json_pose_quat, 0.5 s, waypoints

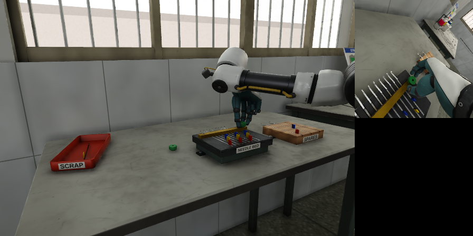R 407 -438 73, 0 0 -100, -22 -98 0, 32, tips 14 23 125, 24 70 126, 6 70 126, -10 40 65, -22 40 58. Base. Camera 238 292 267, 49 -84 -23, -87 -49 -4
{"arm": {"position": [0.407, -0.438, 0.073], "rotation": [0.002, -0.994, 0.109, 0.001], "gripper": 0.032, "thumb": [0.014, 0.023, 0.125], "index": [0.024, 0.070, 0.126], "middle": [0.006, 0.070, 0.126], "ring": [-0.010, 0.040, 0.065], "little": [-0.022, 0.040, 0.058]}, "base": [0.000, 0.000, 0.000]}

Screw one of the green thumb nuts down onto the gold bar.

{"arm": {"position": [0.406, -0.438, 0.073], "rotation": [0.002, -0.914, -0.405, -0.003], "ring": [-0.010, 0.040, 0.066], "little": [-0.022, 0.039, 0.060]}}
